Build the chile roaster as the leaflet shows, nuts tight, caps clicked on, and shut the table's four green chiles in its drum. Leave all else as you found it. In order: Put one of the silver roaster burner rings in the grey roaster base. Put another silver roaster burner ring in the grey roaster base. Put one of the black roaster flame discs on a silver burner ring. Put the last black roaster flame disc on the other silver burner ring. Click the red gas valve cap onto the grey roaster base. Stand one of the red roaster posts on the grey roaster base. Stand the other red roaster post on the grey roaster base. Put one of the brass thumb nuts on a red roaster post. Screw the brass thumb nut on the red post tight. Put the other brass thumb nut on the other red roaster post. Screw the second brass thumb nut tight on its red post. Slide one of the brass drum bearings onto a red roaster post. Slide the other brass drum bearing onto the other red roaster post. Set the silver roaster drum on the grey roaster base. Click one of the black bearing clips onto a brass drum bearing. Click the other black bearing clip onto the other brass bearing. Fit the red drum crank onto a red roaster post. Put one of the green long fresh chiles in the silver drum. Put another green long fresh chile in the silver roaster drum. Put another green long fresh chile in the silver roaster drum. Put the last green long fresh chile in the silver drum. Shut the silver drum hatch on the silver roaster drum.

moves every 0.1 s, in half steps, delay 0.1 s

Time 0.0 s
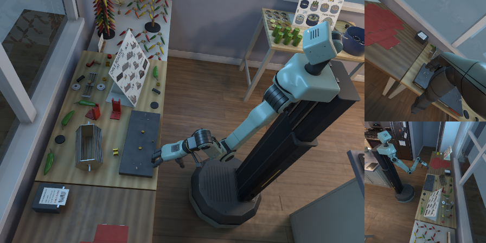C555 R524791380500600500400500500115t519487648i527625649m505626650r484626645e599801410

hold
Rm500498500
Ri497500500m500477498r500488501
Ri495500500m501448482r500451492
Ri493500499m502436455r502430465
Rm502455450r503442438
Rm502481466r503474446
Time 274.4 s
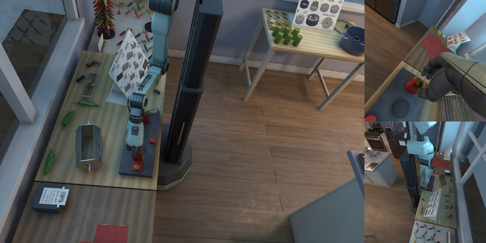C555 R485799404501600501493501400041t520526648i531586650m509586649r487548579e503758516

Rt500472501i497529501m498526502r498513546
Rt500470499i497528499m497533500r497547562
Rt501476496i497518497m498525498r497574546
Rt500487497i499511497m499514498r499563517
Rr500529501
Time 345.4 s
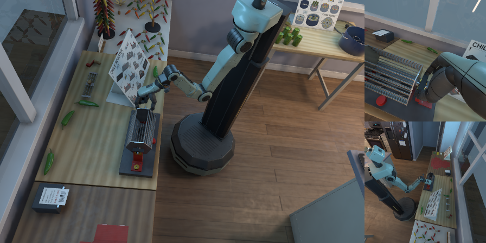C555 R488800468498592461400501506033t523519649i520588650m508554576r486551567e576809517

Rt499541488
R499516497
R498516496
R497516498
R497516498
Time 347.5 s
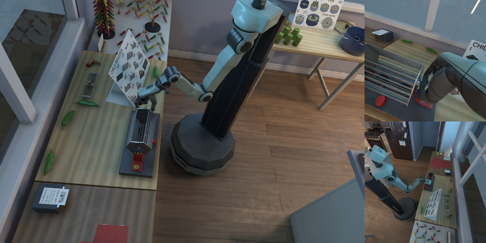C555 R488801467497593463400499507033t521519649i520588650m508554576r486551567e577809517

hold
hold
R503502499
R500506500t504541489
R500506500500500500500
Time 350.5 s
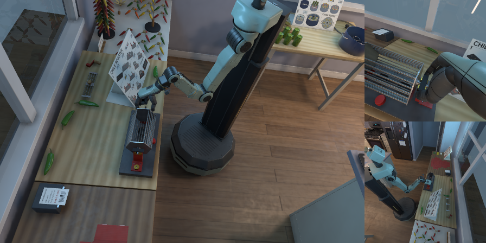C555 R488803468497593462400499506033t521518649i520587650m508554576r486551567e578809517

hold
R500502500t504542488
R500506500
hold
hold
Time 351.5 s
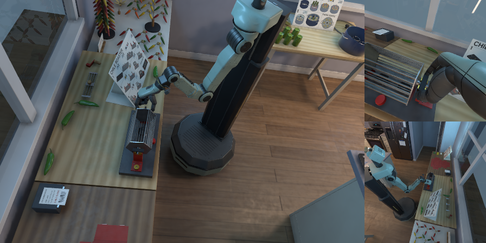C555 R488802468498593462400500506035t521517649i519588650m508554576r486551567e578809517

Ri500501500
Rt500498500i500502500
Rt500495500i500506500m500499504r500499504
Rt500494500i500509500m500498508r500499506
Rt500497500m500498509r500499507
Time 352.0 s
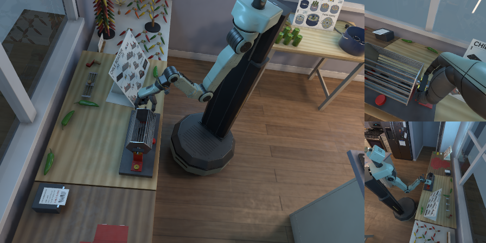C555 R488802468498593462400500506040t520514648i520592650m508553577r486551568e578809517

R500496500t499500500i499503500m500500508r500499507
R500486500t499502500m499501506r500499506
R503476499r500499504
R503474499r500499502
R503476499m500500501r500499501
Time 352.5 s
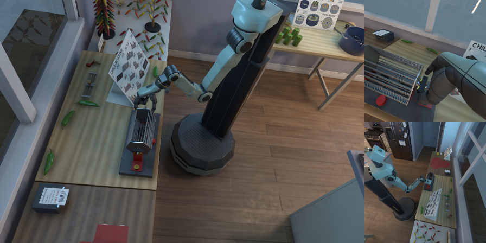C555 R488799468498593462400500506045t519512648i519599650m508552589r486549578e576809516

R502484501
hold
R500500500
hold
Rt500503500i500498500
Rt500506500i500495500
Ri500495500
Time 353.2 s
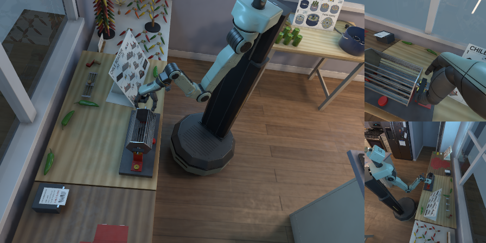C555 R489796468498593462400500506044t519513648i519599650m508552590r486548579e574808515

Rt500505500i500495500
Rt500504500i500495500
Ri500495500
Rt500503500i500495500
Rt500503500i500495500
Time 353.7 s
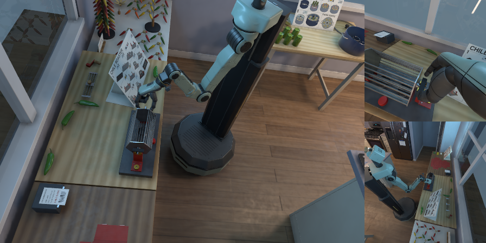C555 R488796468498593462400500506032t519520648i519591650m508552590r486548579e574808515

Rt500503500i500495500
Rt500503500i500495500
Rt500503500i500495500
Rt500504500i500495500
Ri500495500
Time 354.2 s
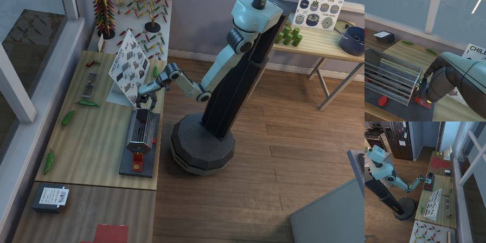C555 R488796468498593462400500506025t519525648i520584650m508552589r486548579e574808515

Rt500504500i500495500
Rt500504500i500495500
Rt500504500i501494500
Rt500504500i501494500
Rt500504500i501494500
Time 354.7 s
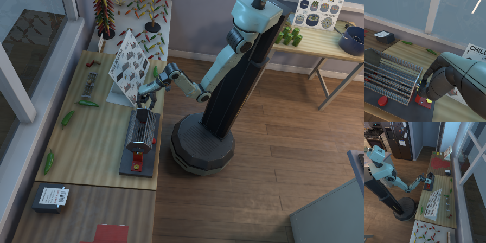C555 R488796468498593462400500506015t519530648i521577650m508552589r486548579e574808515

Rt500504500i500494500
Rt500504500i500494500
Rt500504500i501494500
Rt500504500i501494500
Rt500504500i501495500
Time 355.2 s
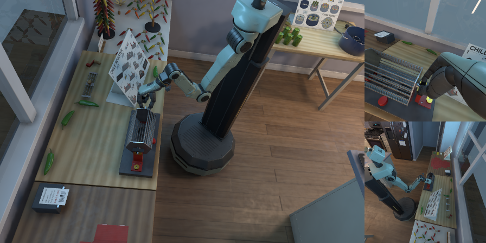C555 R488796468498593462400500506005t519536648i522567651m508552590r486548579e574808515

Rt500504500
Rt500504500
Rt500505500
R500502500t500505500
R500508500t500505500
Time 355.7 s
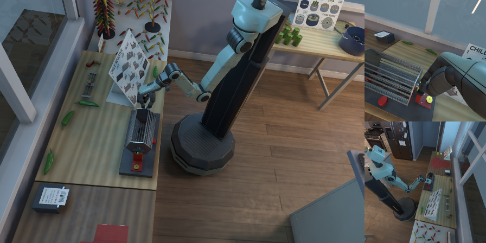C555 R488796468498593462400500506000t520542649i523562650m508552590r486548579e574808515

R500516500t500505500
R500518500t500505500
R500524500t500504499i501495499
R498530499t500515494i502484494m500500497r500500498
R498536496t501527488i505471487m500500496r500500496
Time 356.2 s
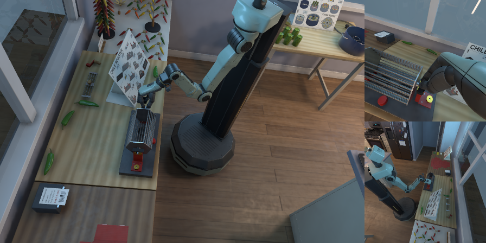C555 R489797468497592462400499506000t522547649i523563651m508552590r486548579e575808516

Rt502536482i507463480
R496534495m500500496r500500496
Rm500500496r500500497
Ri507464480r500500497
Rm501500496r500501497
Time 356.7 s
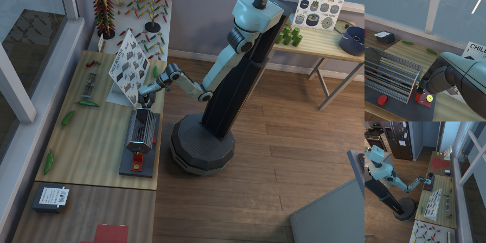C555 R489798468497592461400499506000t523549648i523561650m508552583r486548574e576808517

Rr500501497
Rm500500496r500501497
Rm500500497r500501497
Rm500501497r500501498
Rr500502498
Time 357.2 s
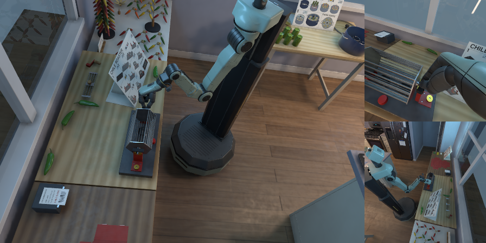C555 R489798468497592461400499506000t523549648i523561650m508552578r486550570e576808516

Rm500501499
R494530494t502534484i507465481
R494512494t500521491i504479490m500500503r500499503
R494488494t498495499i499507500m500498508r500499506
R496460495500500500500t497477501i497525500m500499508r500497510
R498432496496500502500t498476501i497525500m500500507r500497508
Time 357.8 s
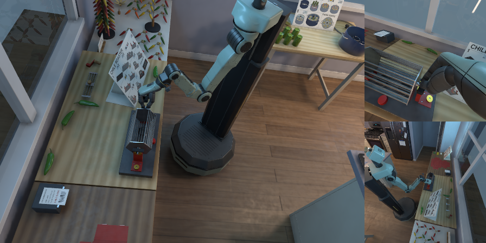C555 R488797468498593462400500506000t521548648i522562650m508553580r486551570e574808516

R489412487494500503500i498519500m499500507r500499506
R476402470491498504500m500499504r500500503
R467410442491498504500m500500503
R464422422492498502500
R468426410492496502500
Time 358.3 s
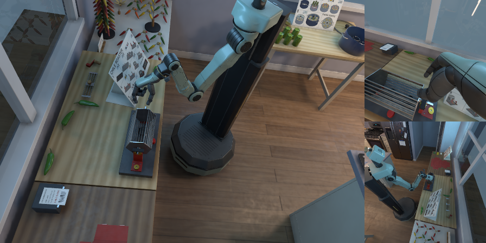C555 R483774460496590456400498505026t519525649i520587650m508552589r486548580e557798507

R471424410492496502500
R475422412493498500500
R477418415493498500500
R483414417494498499500
R491412419494498499500
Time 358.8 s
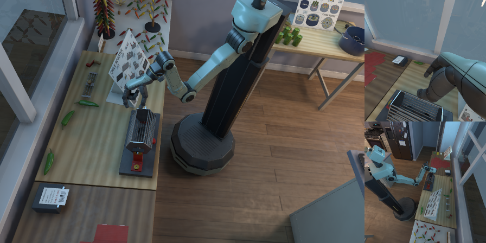C555 R476753436497587451400498502027t519524649i520588650m508552590r486548580e543781489

R500410419
R507412419497498501500
R512420426498498499500
R512432438
R510450458497500501500
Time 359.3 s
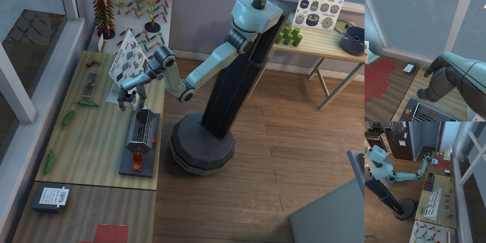C555 R476729414500586448400500500027t519524649i520588650m508552590r486548580e536758472

R507468476
R504484489
hold
hold
hold
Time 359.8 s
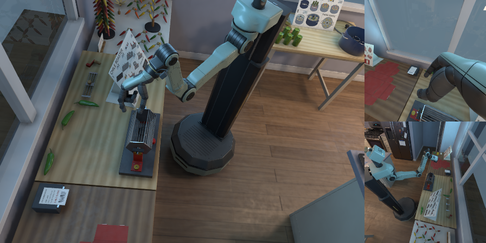C555 R478721407500585448400500500027t519524649i520588650m508552590r486548580e537751466

R501500498 B499500501
B499500506
B500500514
B500500522
B500500529
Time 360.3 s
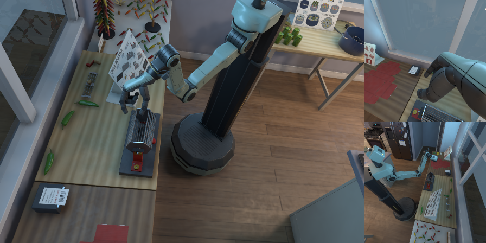C555 R480721404501585447400500498027t519524649i520588650m508552590r486548580e538751465

R503500499 B500500535
B500500541
R503500500 B500500547
B500500552
B500500557
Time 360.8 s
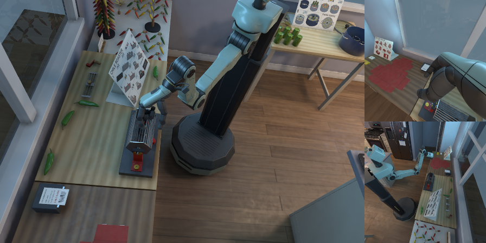C555 R502721386508585448401500484027t519524649i520588650m508552590r486548580e551751454

R501500499 B500500561
B500500563
B500500565
B500500567
B500500568
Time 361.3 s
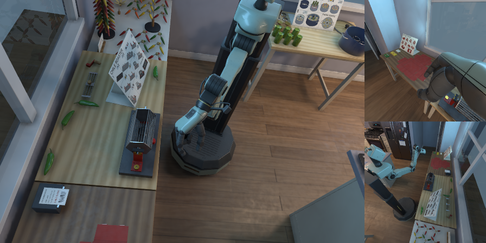C555 R542721362520585451408500462027t519524649i520588650m508552590r486548580e574751440

B500500567
B500500565
B500500564
B500500561
B500500557
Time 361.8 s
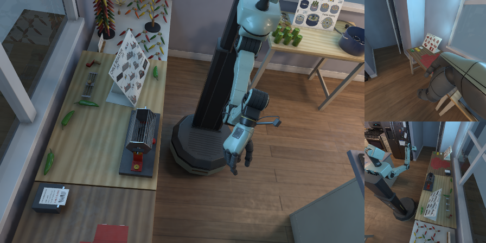C555 R591721348531585458420500440027t519524649i520588650m508552590r486548580e602751432

B500500553
B500500549
B500500543
B500500537
R498500500 B500500530
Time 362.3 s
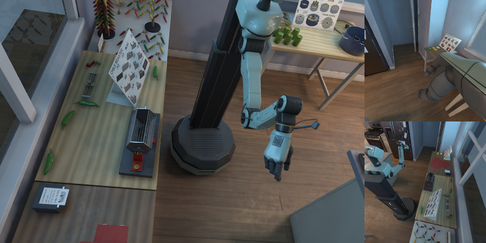C555 R630721347539585465434500425027t519524649i520588650m508552590r486548580e624751430

B500500523
R496498501 B500500516
R496498501 B500500509
hold
B495500500
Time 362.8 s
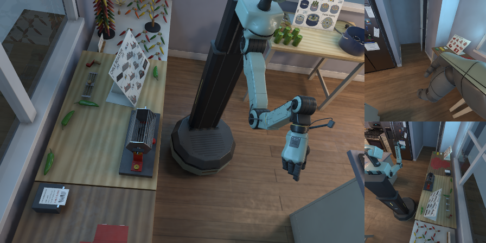C555 R646721348542585468440499420027t519524649i520588650m508552590r486548580e633751431

B489500500
R498498504 B482500499
B476500499
B471500499
B466500500
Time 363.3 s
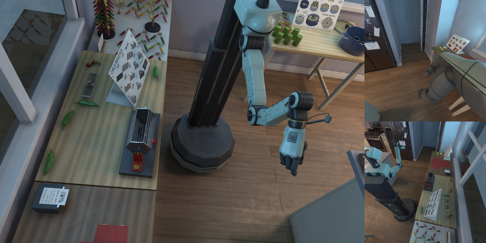C555 R644721355542585468440500420027t519524649i520588650m508552590r486548580e632751438

B460500500
B455500500
B451500500
B447500500
B444500499
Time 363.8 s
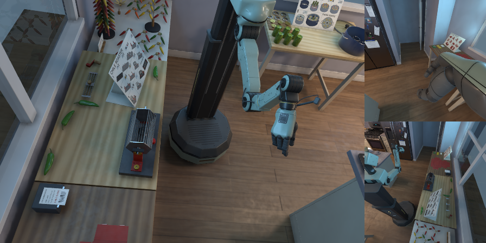C555 R640721377542585468440500420027t519524649i520588650m508552590r486548580e628751461

B441500499
B439500500
B437500500
B436500500
B436500499
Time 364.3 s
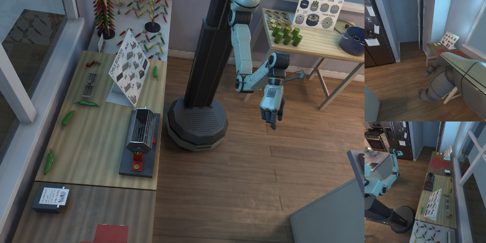C555 R634721410542585468440500420027t519524649i520588650m508552590r486548580e622751493

B436500499
B436500500
B437500500
B440500500
B443500500
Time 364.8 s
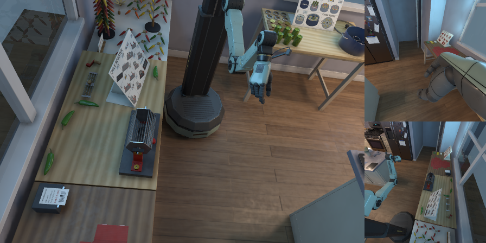C555 R628721445542585468440500420027t519524649i520588650m508552590r486548580e616751528

B445500500
B449500500
B453500500
B457500499
B462500499
